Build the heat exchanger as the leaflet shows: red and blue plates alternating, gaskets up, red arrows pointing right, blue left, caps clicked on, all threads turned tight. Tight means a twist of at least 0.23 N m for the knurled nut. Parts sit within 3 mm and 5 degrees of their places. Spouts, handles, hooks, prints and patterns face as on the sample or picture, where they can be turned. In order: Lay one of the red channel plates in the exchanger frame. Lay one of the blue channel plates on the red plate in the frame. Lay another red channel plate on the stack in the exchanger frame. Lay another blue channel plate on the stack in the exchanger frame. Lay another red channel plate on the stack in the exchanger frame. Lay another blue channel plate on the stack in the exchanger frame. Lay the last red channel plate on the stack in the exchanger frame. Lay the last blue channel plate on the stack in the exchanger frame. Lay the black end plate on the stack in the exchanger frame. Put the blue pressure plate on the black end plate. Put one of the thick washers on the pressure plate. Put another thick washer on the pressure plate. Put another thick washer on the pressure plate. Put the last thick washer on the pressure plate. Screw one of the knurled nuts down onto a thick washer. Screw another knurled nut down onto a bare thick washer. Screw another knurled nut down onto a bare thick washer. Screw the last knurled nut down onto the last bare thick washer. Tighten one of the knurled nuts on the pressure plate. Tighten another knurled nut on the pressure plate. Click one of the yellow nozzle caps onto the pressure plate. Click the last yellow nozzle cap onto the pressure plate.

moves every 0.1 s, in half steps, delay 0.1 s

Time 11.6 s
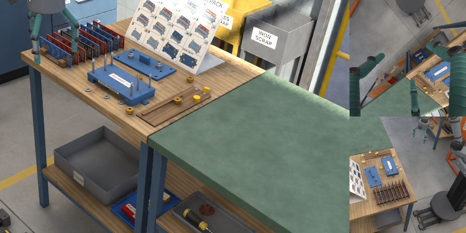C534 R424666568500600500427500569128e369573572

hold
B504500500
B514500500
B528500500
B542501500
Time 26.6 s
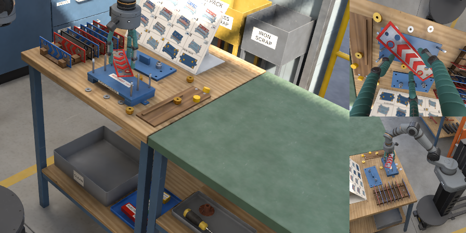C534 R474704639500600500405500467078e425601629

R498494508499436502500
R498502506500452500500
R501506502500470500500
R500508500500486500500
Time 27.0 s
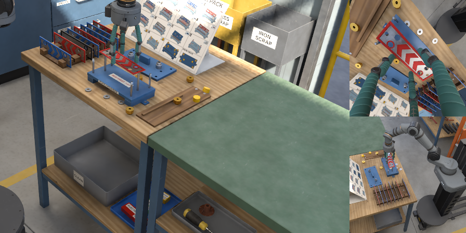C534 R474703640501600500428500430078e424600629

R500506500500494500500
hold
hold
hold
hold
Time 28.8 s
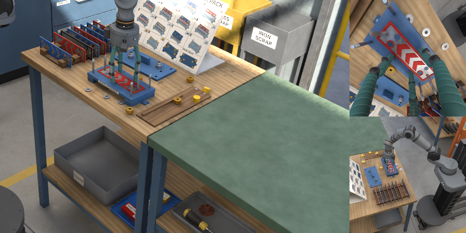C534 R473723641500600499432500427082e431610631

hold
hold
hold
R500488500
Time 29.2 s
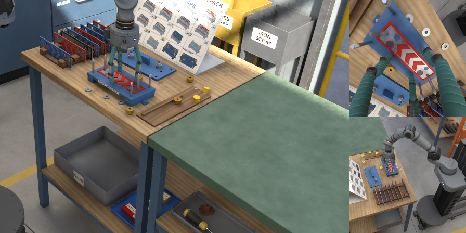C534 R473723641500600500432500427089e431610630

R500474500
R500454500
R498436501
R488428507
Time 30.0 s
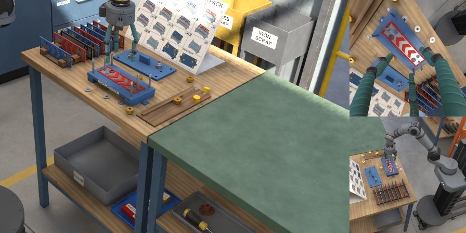C534 R467703644501600501431501427089e420597630

R396496563499500502460
R391500565499500502460
R393498564499500502460
R393498564499500502460
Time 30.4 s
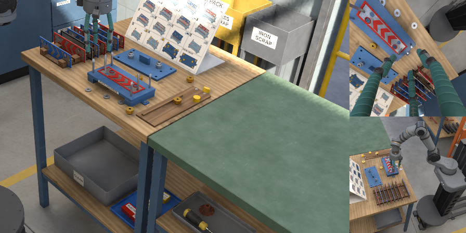C534 R445702657501600500432501427067e406589637

R393500564
R393500564
R396502563
R409516552
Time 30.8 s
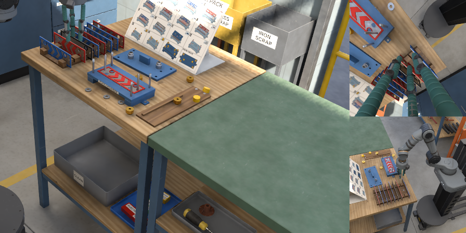C534 R421702671501600500432500427031e392584645

R429530541
R454538528
R475542513
R490534505
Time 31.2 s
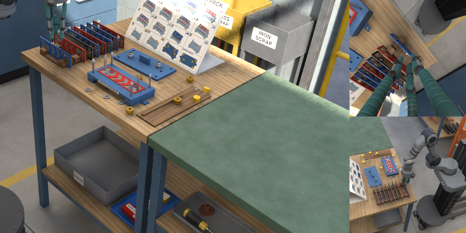C534 R405707680500600499432500427027e386584655

R498520501
R500508500
hold
hold
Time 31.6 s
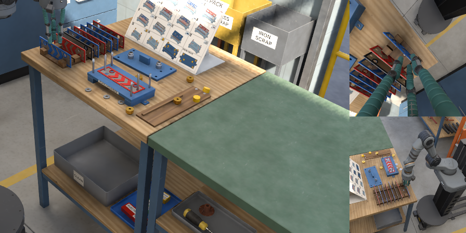C534 R404712681500600500432500427027e389586659

hold
hold
R502506499
R504512499
R504522499
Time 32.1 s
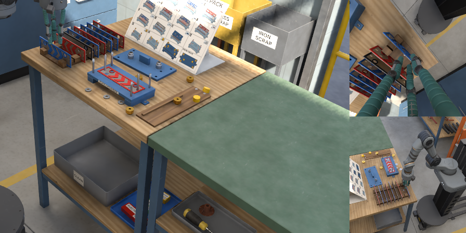C534 R404713681500600500432500427027e389587660

R504530499
R502528501
R500518500
R498508499
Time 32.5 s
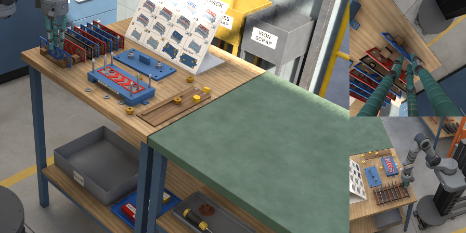C534 R405719681500600500432499427027e393590664

hold
hold
R502500501500500500473
hold
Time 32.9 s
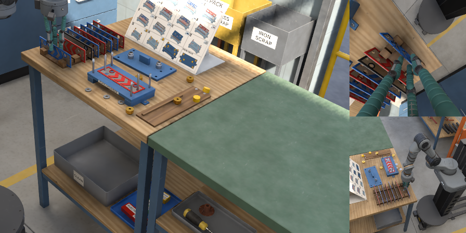C534 R405719680500600500432500427027e393590665

R500500500
hold
hold
hold
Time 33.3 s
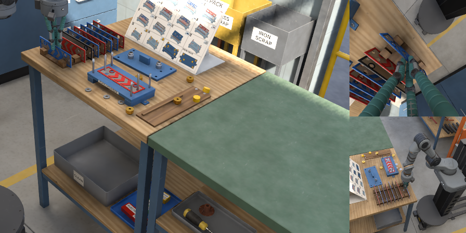C534 R405720680500600500432500427010e393590665

hold
hold
hold
hold
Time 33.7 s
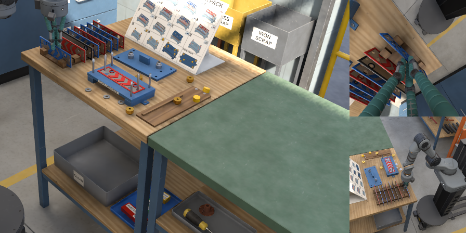C534 R405720680500600500432500427009e393590665

R500488500e495494482
R502474501e487486467
R504452499502502501500e477476451
R507436496502506501500e472470439
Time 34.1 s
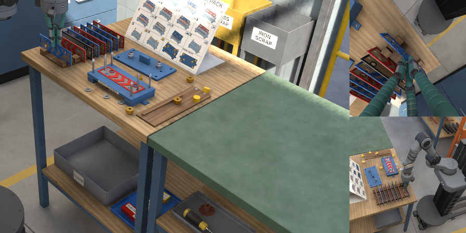C534 R405716680499600499432499427009e392589662

R524432484502514501500
R547438470503524503500
R573456451504538507500
R594470438503548509500
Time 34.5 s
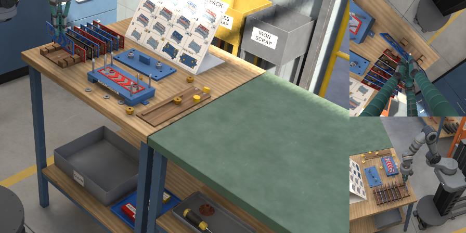C534 R412702676498600502422500437009e388583647

R604480433503554511500
R607482430503558509500
R607484430503558509500
R607484430503556511500
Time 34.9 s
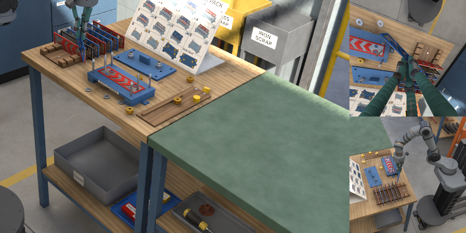C534 R435697662491599507404493474009e400586636

R607484430500556513500
R606486432498556512500
R599492436498556512500
R586504442498556512500
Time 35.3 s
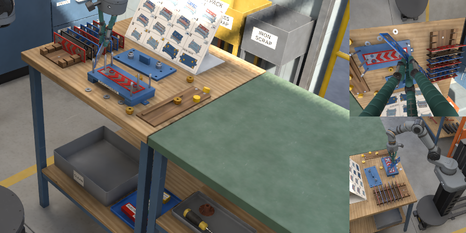C534 R458693647484598513403482516009e417594627

R565528459498554514500
R543550475498552514500
R521562492497544511500
R506560500497534510500
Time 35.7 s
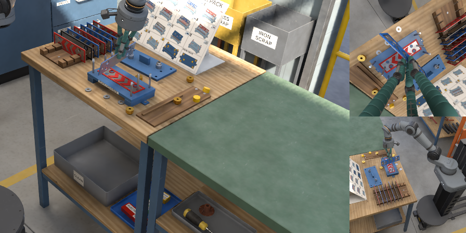C534 R470699639479596519418472550009e431607621

R499544504498522506500
R499524502499512502500
R499510502
hold
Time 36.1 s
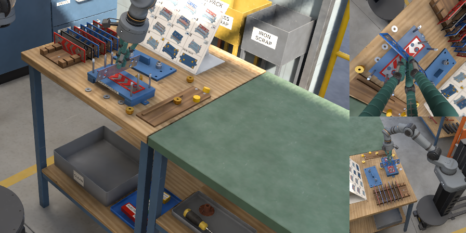C534 R471709639477595521430469564009e435613620

hold
hold
hold
R497508497
R497514497
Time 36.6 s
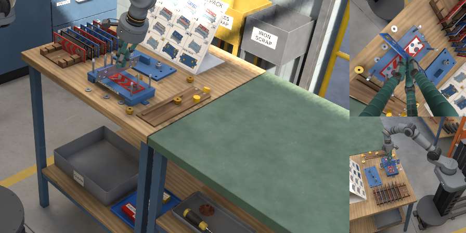C534 R471709639477595521430469565009e435613620

R499514498
R501512498500500500521
hold
R500502500
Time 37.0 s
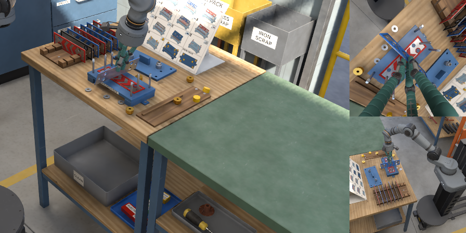C534 R470712639477595521430469565009e436614620

hold
hold
hold
R500502500498500499500
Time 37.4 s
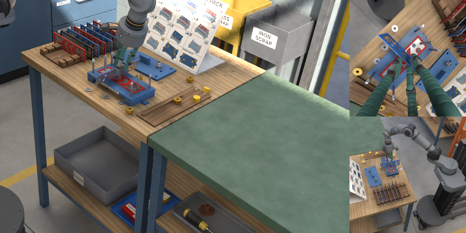C534 R470713638477595521430469565030e436614620

R498512501492500491500
R496522505484500485500
R496524507481500480500
R498526506481500480500
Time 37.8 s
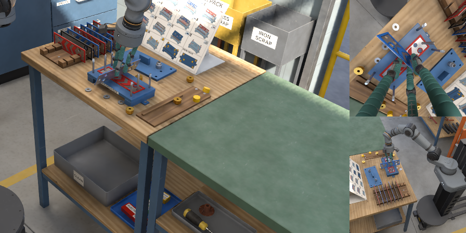C534 R470715639483597516429477566030e434611623

R499526504481500480500
R499524504482500482511
R502514499489500488500
R509504492495500494523
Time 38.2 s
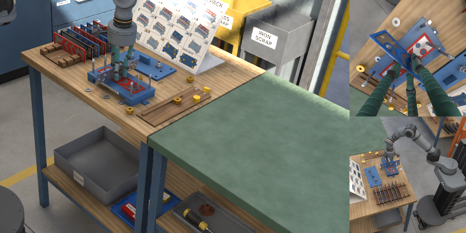C534 R470721640498600502427497568030e430607631

R514500488
R515502486499500502523
R512502489
R509502490500500500517
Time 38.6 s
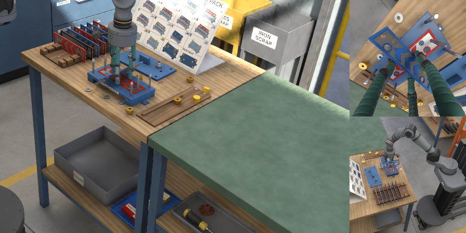C534 R472722637500600500427500568059e430607631

R511502491
R512504489500500500516
hold
hold
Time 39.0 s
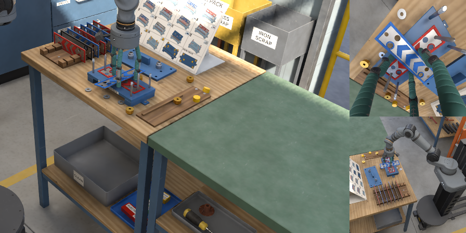C534 R474722635500600500427500568084e432609629

R500500500
R500500500500500500486
hold
hold
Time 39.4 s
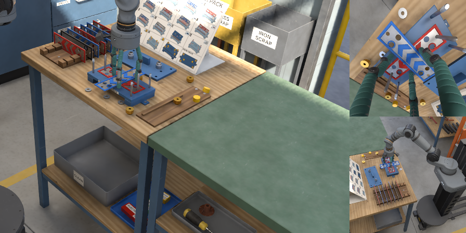C534 R474722635499600500427500568084e432609629

hold
hold
hold
hold
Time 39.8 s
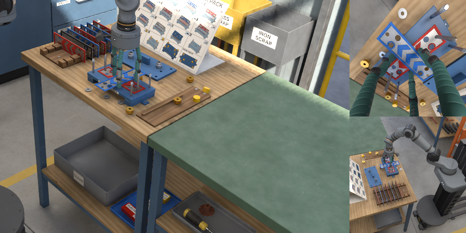C534 R474722635499600500427499568079e432609629

hold
R502500499501500498490
hold
hold
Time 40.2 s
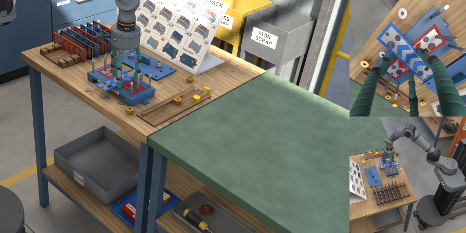C534 R474722635499600500427499568078e432609629

R500502500
hold
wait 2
R500490500500502500500
R500478500500506500500
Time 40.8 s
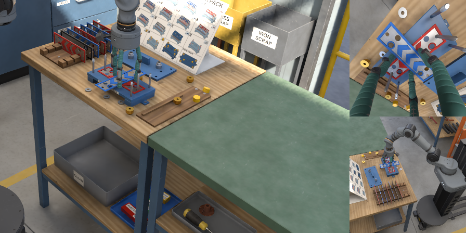C534 R475722635500600500427499568078e432609629

R498462499500518500500
R498452501500532500500
R496454501500550500500
R494460500498566501500
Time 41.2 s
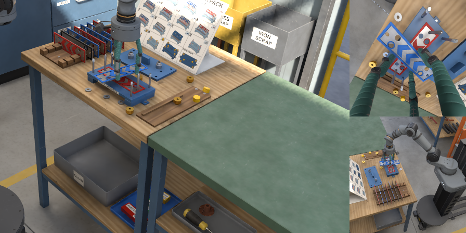C534 R474713635500600501441500581078e429605628

R491468502498574501500
R493472502500580500500
R492476500500582500500
R490476499500580500500
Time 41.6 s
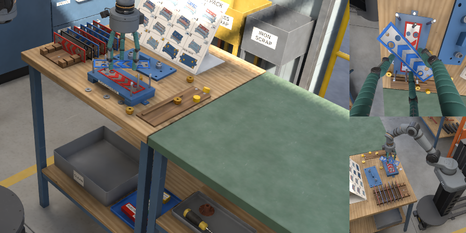C534 R473706635500600500496500600078e425601630

R489480501500578500500
R493484502500576500500
R494494500500564500500
R496502499498548499500
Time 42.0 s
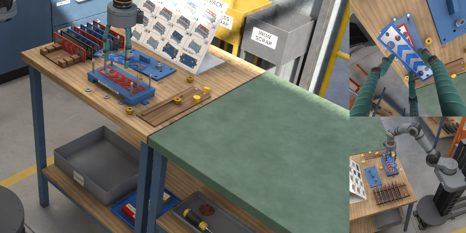C534 R471702635500600500552500586078e421598631

R498506499498530499500
R499508502500514500500
R499506502
hold
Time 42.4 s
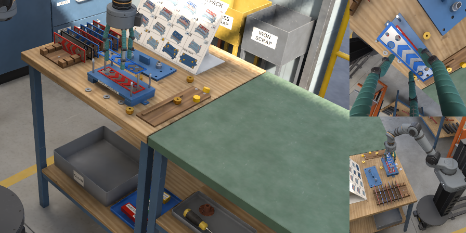C534 R470704636500600500567500574078e421598632

R500500500500500500500
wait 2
R500502500
R500506500
R498514499
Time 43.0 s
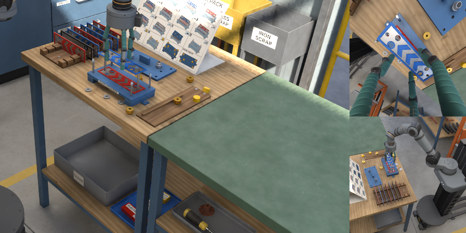C534 R470704636500600500567500574078e421599632

R498522499
R500538500
R500554500500500500500
R500560500
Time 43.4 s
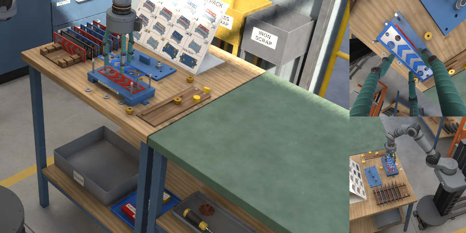C534 R470708635500600500568500574078e424601632

R500556500
R498538499
R498520499501500498511
R500506500
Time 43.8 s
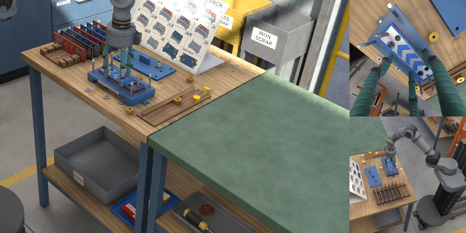C534 R470721635499600500568500574078e428607633

R500500500498502499500
hold
R500500500500500500500
R500500500
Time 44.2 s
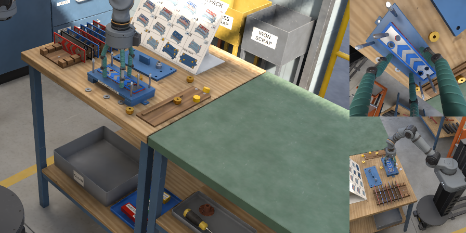C534 R470722635500600500568500573089e429607633

hold
hold
hold
R500488500500490500500
R500474500500478500500
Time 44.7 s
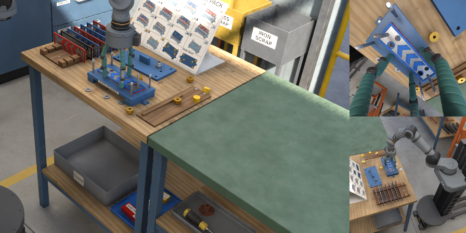C534 R470722635500600500568500573089e429607633

R500452500500460500500
R499434502499444502500
R491428508499430502500
R482436520499420502500
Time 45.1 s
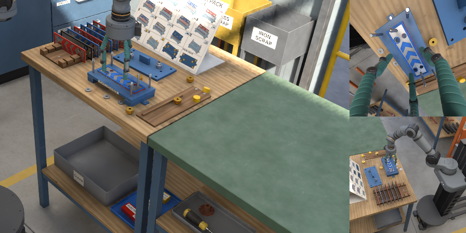C534 R470714636500600500550500587089e424601632

R468458536500418500500
R455480551500416500460
R444496562499416502460
R437506569499416502460
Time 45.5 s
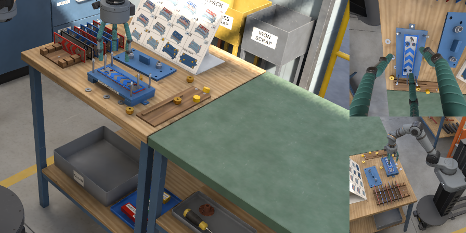C534 R463702643501600500483500599089e416594635

R435510570499416502460
R435508570499416502460
R435508570501416502460
R435510570501418502500e475494528
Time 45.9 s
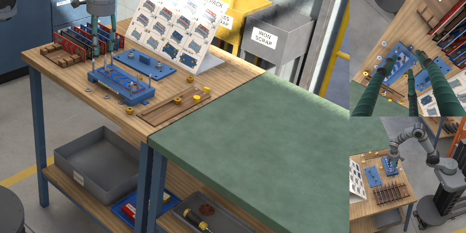C534 R449704658501600499427501568058e408590643

R437510569499418502500
R437508569499416502500
R435508570501416502500
R435510570501416502500
